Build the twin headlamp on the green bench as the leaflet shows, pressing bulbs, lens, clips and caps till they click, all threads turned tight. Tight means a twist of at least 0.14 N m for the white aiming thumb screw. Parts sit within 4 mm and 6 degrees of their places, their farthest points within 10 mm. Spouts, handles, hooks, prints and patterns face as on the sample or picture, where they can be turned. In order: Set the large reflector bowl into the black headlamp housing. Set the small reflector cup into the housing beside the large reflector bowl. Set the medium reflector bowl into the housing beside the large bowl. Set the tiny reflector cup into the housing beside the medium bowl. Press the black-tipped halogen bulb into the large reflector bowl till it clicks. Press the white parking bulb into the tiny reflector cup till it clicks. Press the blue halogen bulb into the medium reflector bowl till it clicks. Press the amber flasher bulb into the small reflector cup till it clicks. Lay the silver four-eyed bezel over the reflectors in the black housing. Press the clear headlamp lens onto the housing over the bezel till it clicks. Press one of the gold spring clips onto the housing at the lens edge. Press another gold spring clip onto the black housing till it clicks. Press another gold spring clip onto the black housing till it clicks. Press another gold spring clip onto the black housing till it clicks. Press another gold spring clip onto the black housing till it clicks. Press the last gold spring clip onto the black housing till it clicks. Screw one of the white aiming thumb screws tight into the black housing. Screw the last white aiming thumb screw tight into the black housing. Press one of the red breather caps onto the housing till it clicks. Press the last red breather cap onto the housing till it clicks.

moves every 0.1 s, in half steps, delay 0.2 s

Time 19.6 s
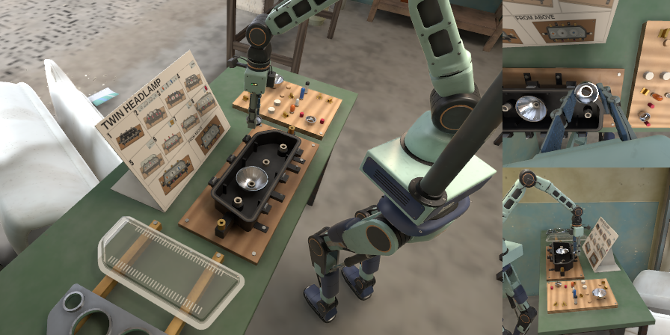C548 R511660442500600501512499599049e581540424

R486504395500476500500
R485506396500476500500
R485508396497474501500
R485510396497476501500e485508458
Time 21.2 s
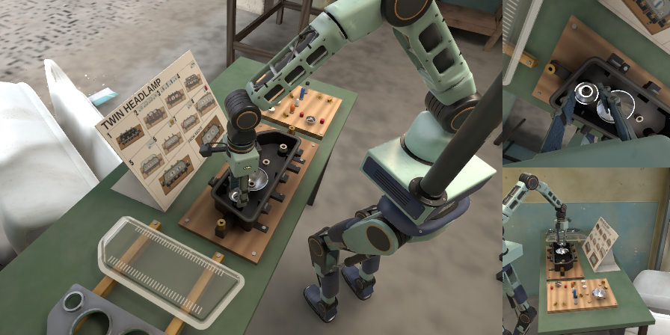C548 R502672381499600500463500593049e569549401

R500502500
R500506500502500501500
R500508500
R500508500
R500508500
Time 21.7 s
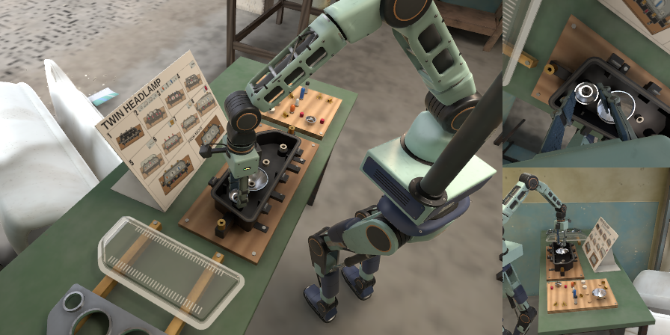C548 R502673381499600501463499593049e569549401

R500510500
R500510500
R500510500
R500510500
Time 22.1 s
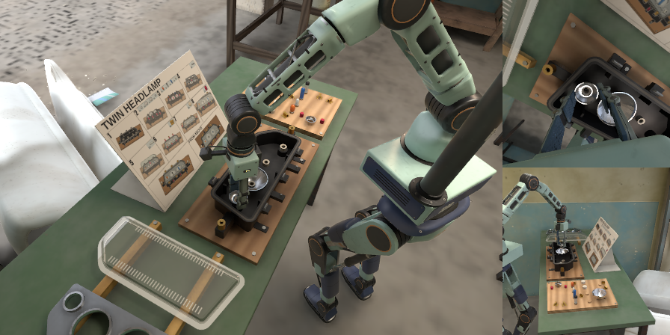C548 R502675381499600501463499593049e568550401

R501510498
R501508498
R500506500
R500506500
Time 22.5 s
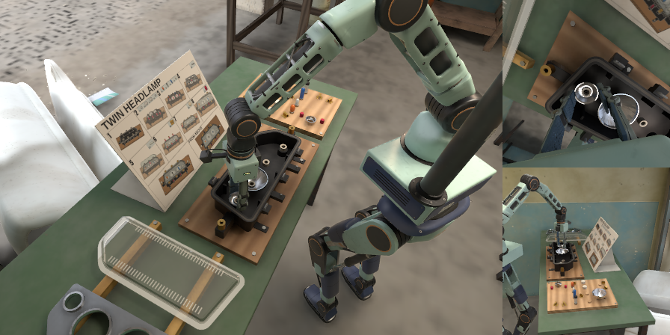C548 R502677381499600501463499593049e567551400

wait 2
R500502500
R500500500501500498510
R500498500
R500498500
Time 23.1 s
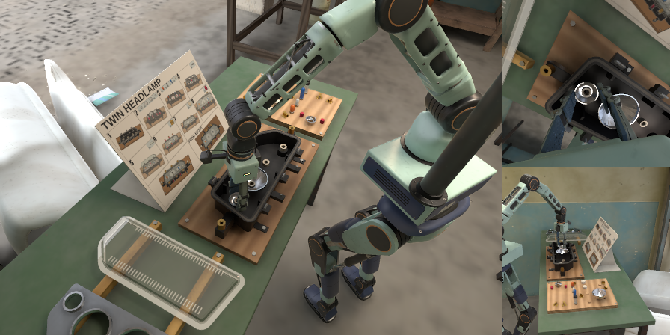C548 R502677381499600501463499593049e567551400

hold
hold
hold
R500478500
R501456503
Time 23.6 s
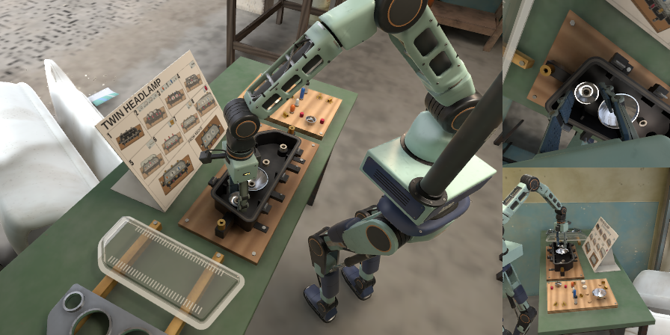C548 R502677381500600501463499593059e567551400

R505452517
R508464535500502500500
R511474562500504500500
R517480587500506500500
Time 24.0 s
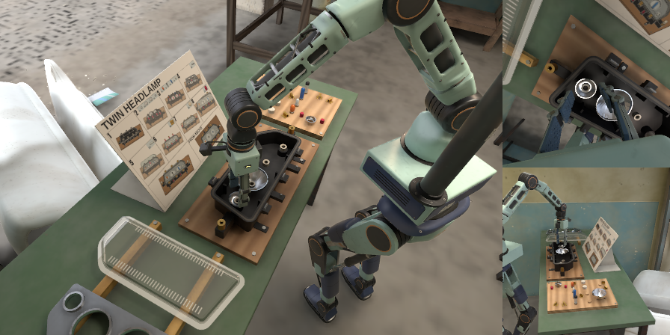C548 R503669383499600501463499593060e572546403

R520484601
R521488604500504500536
R522492602500506500500
R521494604501506498500
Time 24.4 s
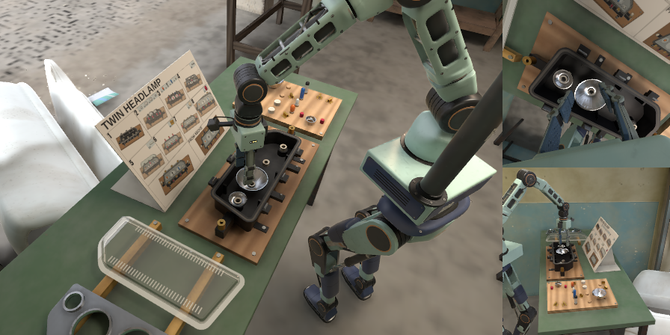C548 R506664402499600501466499594059e577541412

R523494606501506498500
R521494604
R521496604500504500500
R521498606500506500500
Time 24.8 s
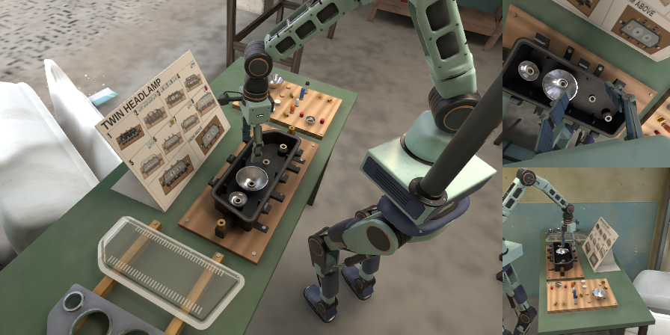C548 R511663425499600501470499596096e581539422

R521498606500506500500
R523498606500506500500
R523500606
R521502606501504498500
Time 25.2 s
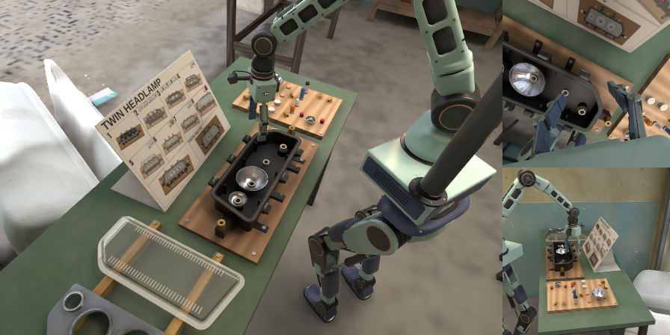C548 R516662448499600500474499597096e584539431

R521502606501506498500e501514537
R520502603502506501500
R521502604502506501500
R521502606
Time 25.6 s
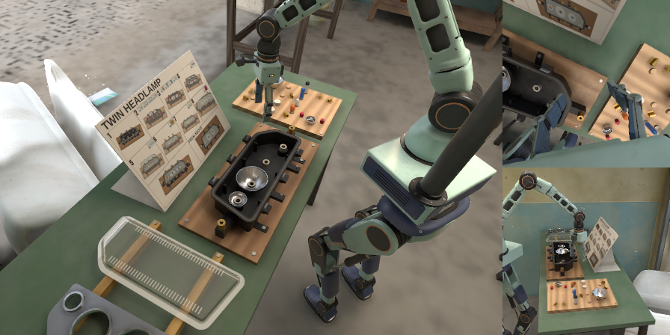C548 R521662471500600500478500597096e585542440

R521504606500504500500
R521506606500506500500
R522508608502506501500
R521508606502506501500
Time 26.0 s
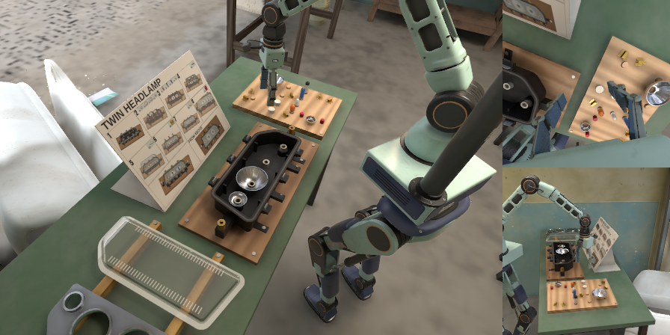C548 R526663497500600500482500598096e586548451

R520510603502506501500
R521512606
R521516606502504501500
R520518601502506501500
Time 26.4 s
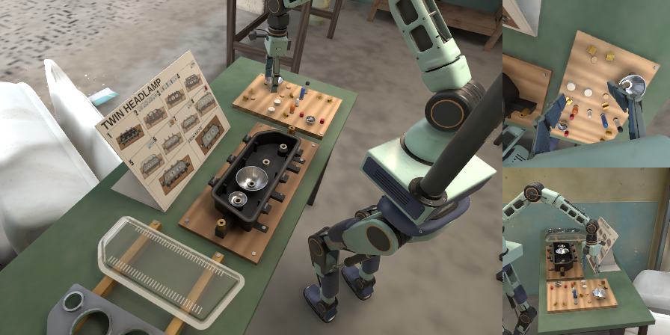C548 R530665517500600500485499599096e586557463

R517524594502506501500
R515530580
R510532548500502500500
R503528520
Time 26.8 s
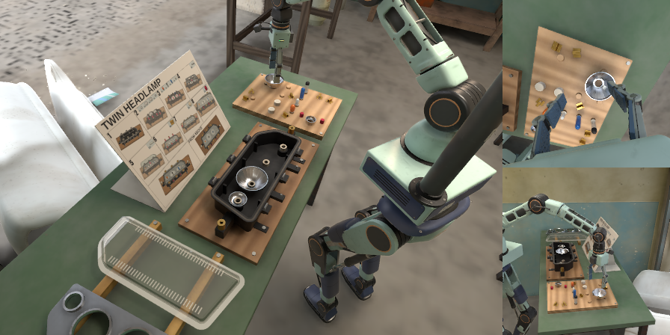C548 R534669538500600500489500599096e586571475

R498516506
hold
R500500500502500501500
hold
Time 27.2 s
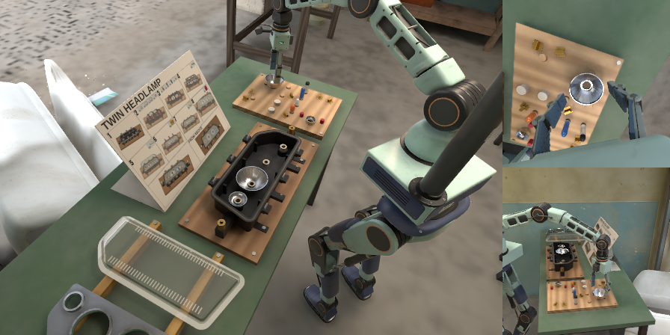C548 R535674543500600500489500599096e586576477

hold
R500508500
R500520500502500501500
R500524500
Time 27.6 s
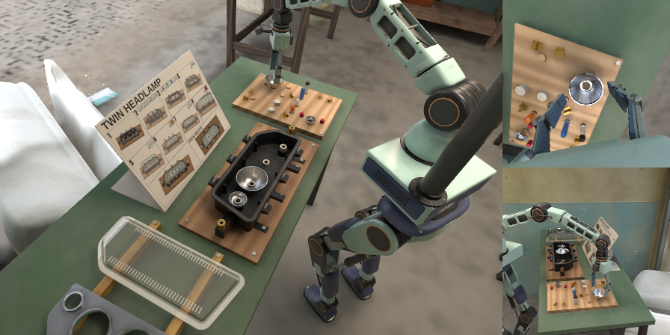C548 R535674543500600501489499599095e586576477

R500520500
R500512500
hold
hold
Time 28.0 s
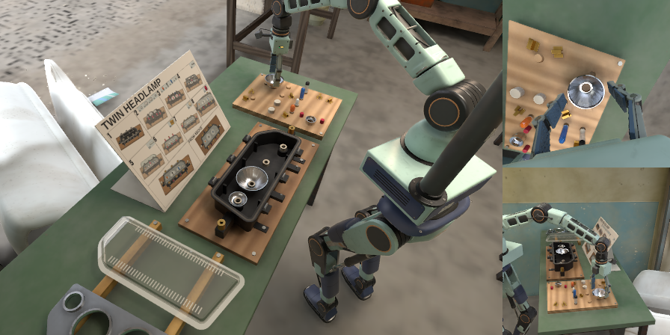C548 R535679543499600502489498599096e586577477

R500500500500500500477
hold
hold
hold
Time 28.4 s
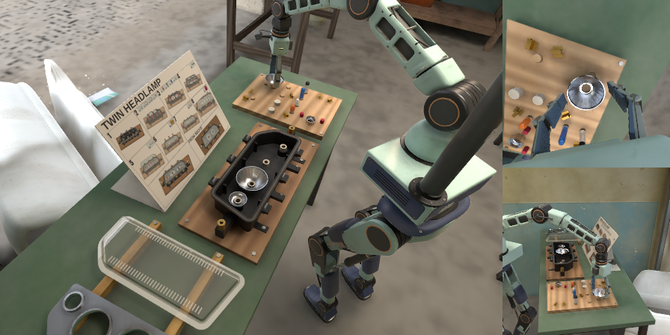C548 R535679543500600502489498599083e586577477

hold
hold
hold
hold
